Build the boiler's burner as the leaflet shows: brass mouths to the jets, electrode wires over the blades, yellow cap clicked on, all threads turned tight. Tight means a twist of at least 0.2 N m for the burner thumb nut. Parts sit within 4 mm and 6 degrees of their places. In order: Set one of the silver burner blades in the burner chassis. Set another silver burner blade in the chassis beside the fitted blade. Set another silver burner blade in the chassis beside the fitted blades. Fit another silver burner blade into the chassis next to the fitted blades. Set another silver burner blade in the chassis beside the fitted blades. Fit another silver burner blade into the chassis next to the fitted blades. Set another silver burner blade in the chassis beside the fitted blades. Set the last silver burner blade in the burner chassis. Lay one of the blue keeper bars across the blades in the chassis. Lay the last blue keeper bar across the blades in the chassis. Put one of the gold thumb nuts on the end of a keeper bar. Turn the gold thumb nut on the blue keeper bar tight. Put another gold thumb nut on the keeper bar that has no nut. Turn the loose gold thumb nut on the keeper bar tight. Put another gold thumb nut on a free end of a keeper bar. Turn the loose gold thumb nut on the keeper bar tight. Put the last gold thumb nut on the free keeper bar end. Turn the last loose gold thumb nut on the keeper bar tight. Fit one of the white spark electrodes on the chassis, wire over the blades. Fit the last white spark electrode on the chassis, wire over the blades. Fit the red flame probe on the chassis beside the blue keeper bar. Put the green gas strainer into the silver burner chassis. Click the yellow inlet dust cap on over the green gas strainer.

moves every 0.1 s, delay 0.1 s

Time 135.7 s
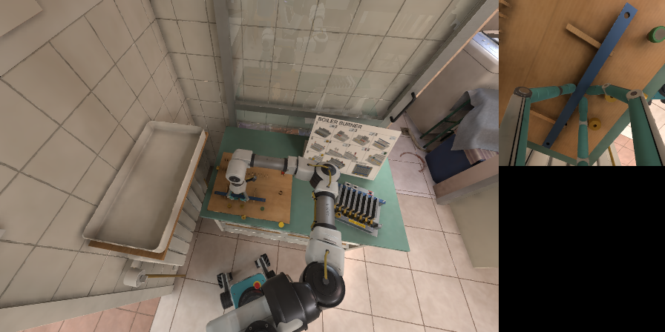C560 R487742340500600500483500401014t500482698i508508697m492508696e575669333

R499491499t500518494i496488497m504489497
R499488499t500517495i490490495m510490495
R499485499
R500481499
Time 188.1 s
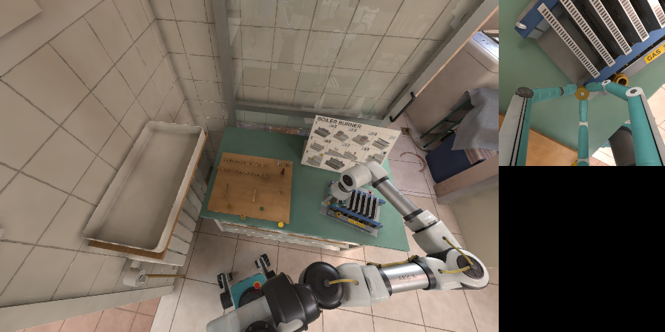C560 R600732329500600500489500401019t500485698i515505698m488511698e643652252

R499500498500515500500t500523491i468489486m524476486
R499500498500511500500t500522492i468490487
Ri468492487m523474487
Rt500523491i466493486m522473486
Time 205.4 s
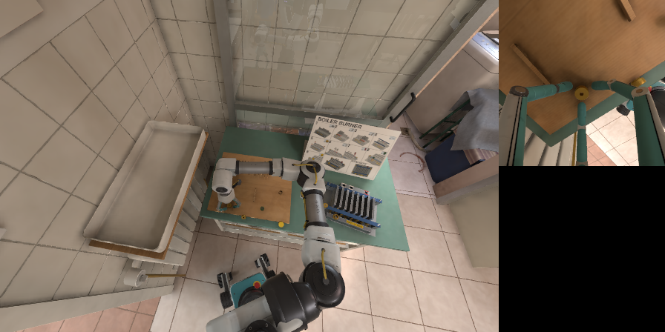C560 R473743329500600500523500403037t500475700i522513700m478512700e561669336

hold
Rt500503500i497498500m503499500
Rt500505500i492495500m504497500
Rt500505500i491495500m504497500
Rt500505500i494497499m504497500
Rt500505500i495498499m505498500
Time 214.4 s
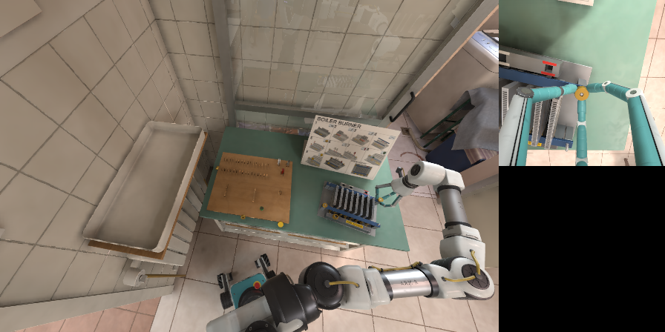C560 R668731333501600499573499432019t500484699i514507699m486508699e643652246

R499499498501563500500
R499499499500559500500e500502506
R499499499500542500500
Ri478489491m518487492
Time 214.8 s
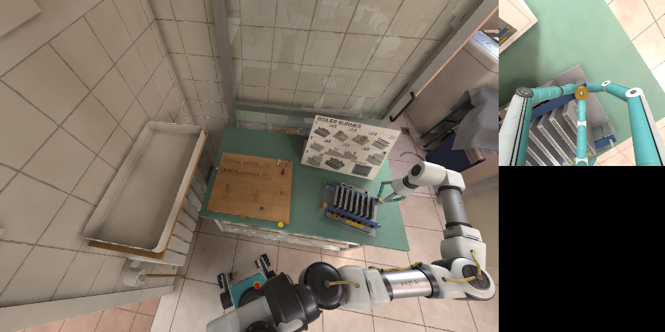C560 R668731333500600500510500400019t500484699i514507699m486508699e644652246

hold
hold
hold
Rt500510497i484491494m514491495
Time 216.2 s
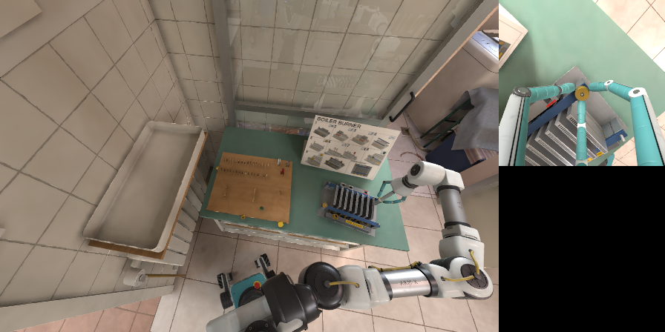C560 R668732333500600500499500400028t500480699i518510699m482510699e643653246

R499487499
R499486499
hold
R499494498
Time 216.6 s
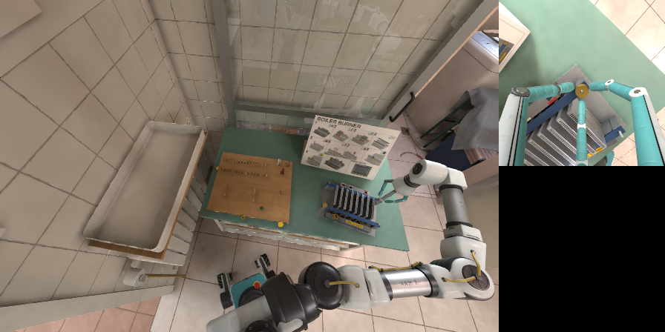C560 R668728333500600500499500400030t500478699i518511699m481510699e643652246

hold
hold
hold
R500498500500486501500t500501500i498499500m502499500
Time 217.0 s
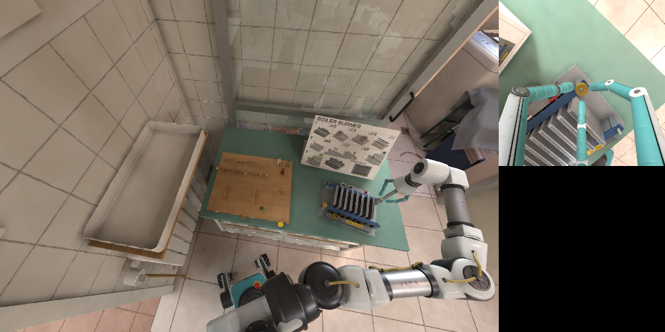C560 R668727333500600500499500400030t500478699i518511699m481510699e643652246

R500498500500471501500t500507500i493496500m507496500
R499498500500453500500t500510500i491495500m510495500e500503506
R499498499501442500500t500509500i496498500m504498500
R499498498501434500500t500504500i496498500m504498500
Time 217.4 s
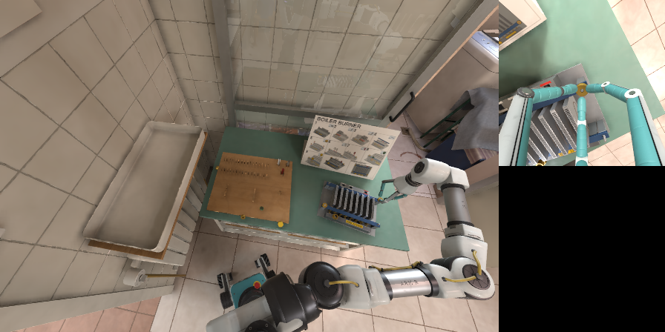C560 R668727333500600499535499406014t500486699i511506699m489506699e643652246

R500498498500431500500t500501500i497498499m502499499e500503505
R499499499500431500500t500505498i490494497m510494497
R499499499500431500500t500501500i498499500m501499500
R499499499500431501500t500506498i493496497m507496497e500503506
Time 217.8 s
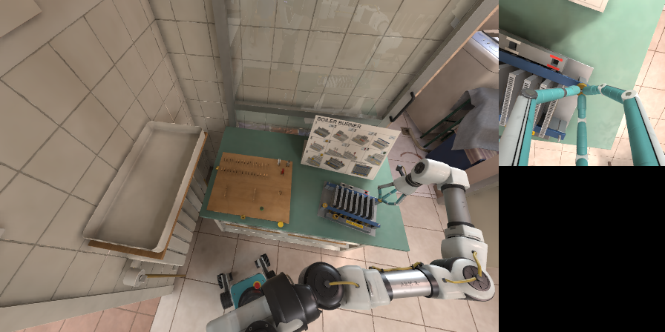C560 R668727333500600500592500460001t500491698i505503698m494503698e643652246

R499498498500430500500t500498502i504502502m497502502
R499499499500430500500i504502501
R499499499500432500500e500503505
R499498499500440500500
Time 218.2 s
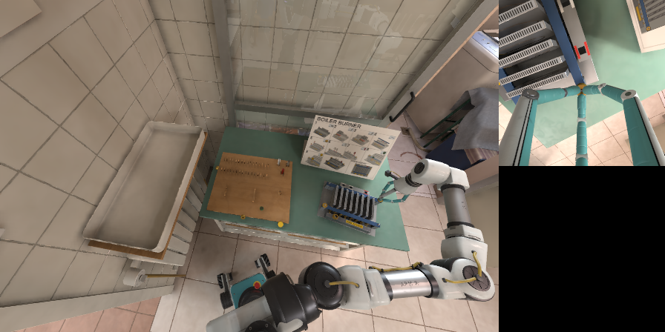C560 R668727333500600500591500541007t500490700i508504699m492504699e643652246

R499499499500451500500
R499502498500469500500
R499505498500487500500
R499505499500510500500
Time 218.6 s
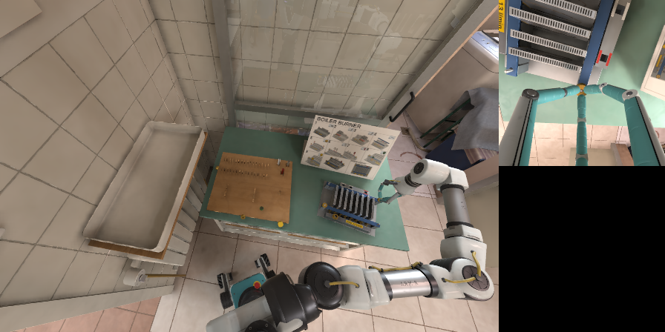C560 R668728333500600500557500582008t500490700i509505699m491505700e643653246

R500503499500529500500e500504506
R500503499500549500500
R500503499500563500500m499500500
R499503499500571500500e500502505
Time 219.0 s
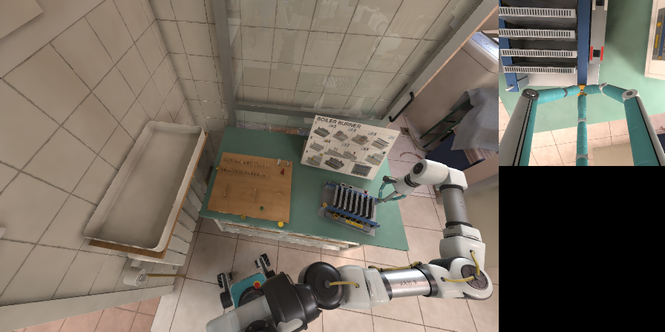C560 R668729334500600500583500556007t500490699i509505699m492505699e644653247

R499503499500574500500m498500500
R499503499500575500500t500499500e500504505
R500503499500575500500
R500502499500575500500m498500501
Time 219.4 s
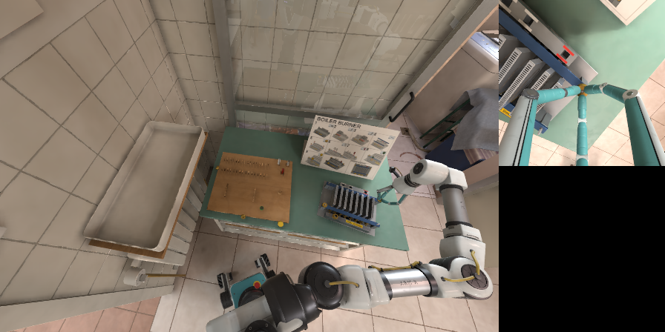C560 R668729334500600500597500474007t500491699i509505699m492505699e644653247

R500502499500575500500t500499500m499499500e500501504
R499502499500575500500t500504499i494497498m505496498
R499502499500575500500t500508497i489494496m510493496e500503504
R499502499499575500500t500510497i487493495m513493495
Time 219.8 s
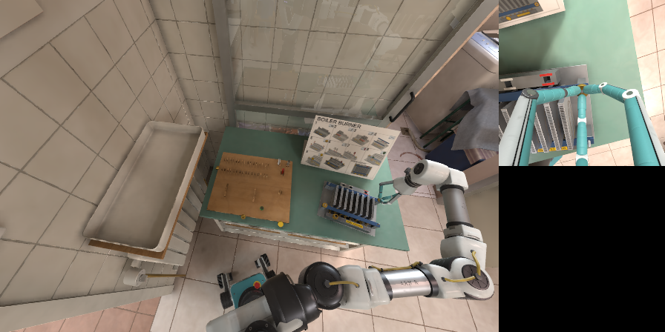C560 R668729334499600501542501409002t500492698i507503698m494503698e644652247

R500501498499576499500t500496502i504503502m496503502e500502505
R501501498499576499500i504503502
R500501498500575499500
R500502498500575500500e500501504
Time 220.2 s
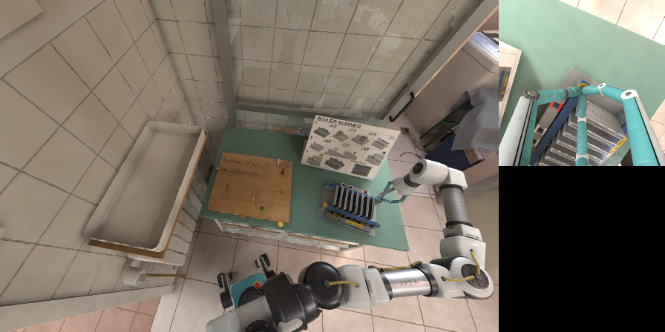C560 R668729334500600500457500410002t500493698i507503698m494504698e644653247

R500502498500575500500t500496502m496501502
R500502498500575500500t500495502i502503502
R500502498499575500500i503503502e499501503
R500503498499575500500m496502502
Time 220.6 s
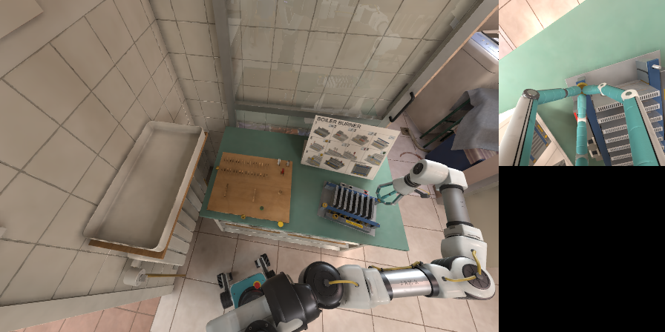C560 R668729334500600501403500475004t500491699i508504699m493504699e644652247

R500503498499576500500t500495502i503504502
R500503497500576500500m496503502e500500503
R500503497500558500500i503504502
Rm496504502
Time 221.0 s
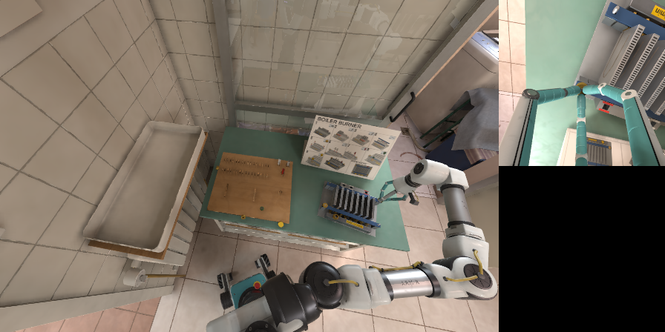C560 R669728334500600500419500559006t500491699i508504699m492504699e644650246

R499503498t500495501i504504501
Rm496504501
Rt500495501
R499503498i504503502
R500499499500500500500t500495502m496504502
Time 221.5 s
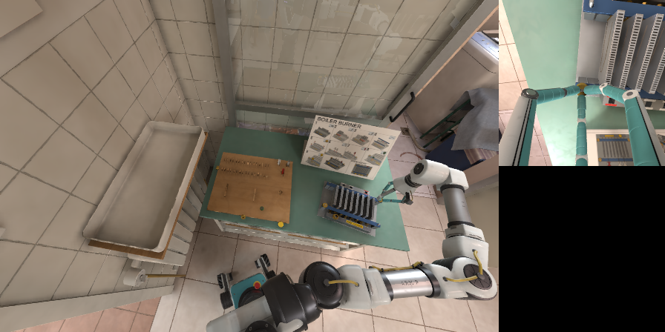C560 R669728334500600500431500572008t500490699i509506699m491505699e644651246

hold
hold
Rt500502499m502498499
Rt500504499i502501502m503497499
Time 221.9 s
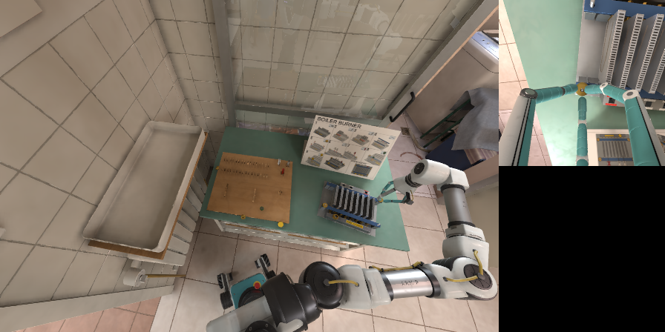C560 R669728333500600500430500572015t500485701i510506700m487508701e644651246

R498498498t500504499m503497499
R498495498i502501501
R498494497500493500500
R498495498500479500500i501500500
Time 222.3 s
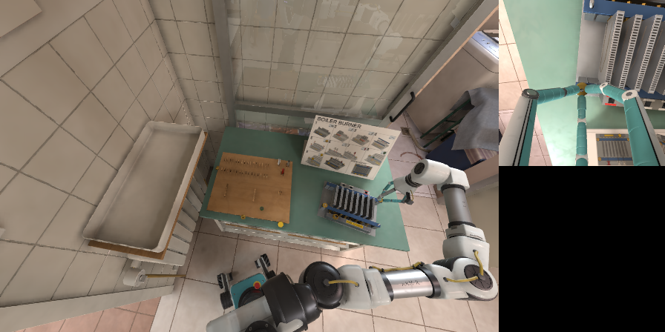C560 R668727333500600500430500572010t500489700i511507701m490505700e643650246

R498496498500460500500i498498499e500502504
R499498499500444500500e500504505
R499498499500433500500
R499499498500428500500
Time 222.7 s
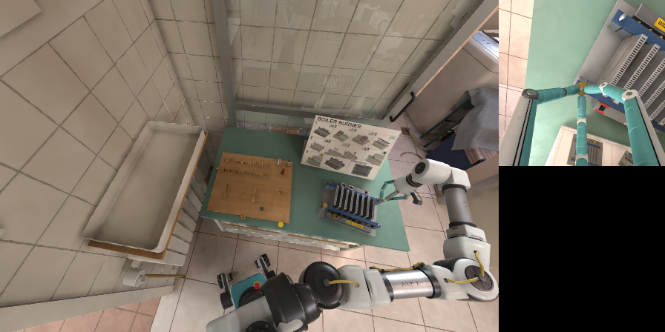C560 R668727333500600500405500531009t500489700i510506700m490505700e643650245

R499499498500427500500e500502504
R499499498500427500500
R499498499500426500500e500505504
R499498499500426500500
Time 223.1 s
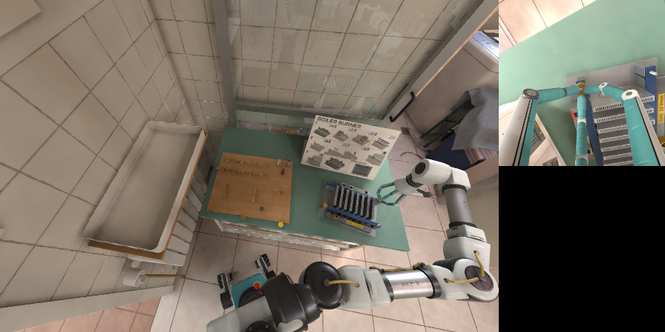C560 R668727333500600500415500447009t500489700i510506700m490505700e643650245

R499498499500426500500e500505505
R500499499500426500500
R499499499500426500500
R499499499500426500500e500503505
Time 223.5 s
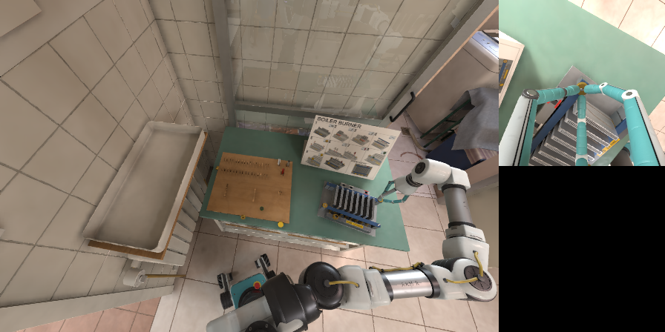C560 R668727333500600500497500400009t500489700i510506700m490505700e643651246

R499499499500427500500
R499499499500427500500
R500499498500426500500e500503504
R499498498500426500500
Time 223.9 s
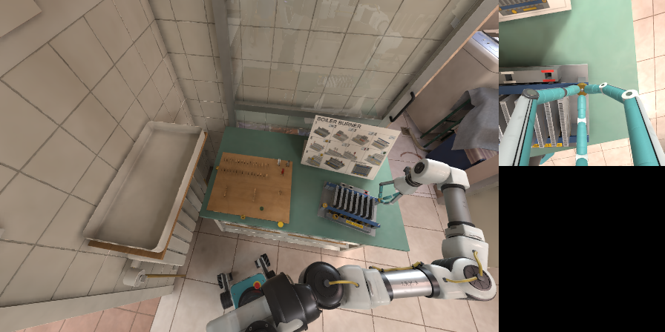C560 R668727333500600500567500426009t500489700i510506700m490505700e643651246

R499498498500426501500e500505504
R499498499500426501500
R499499499500426501500e500504506
R499499499500426500500
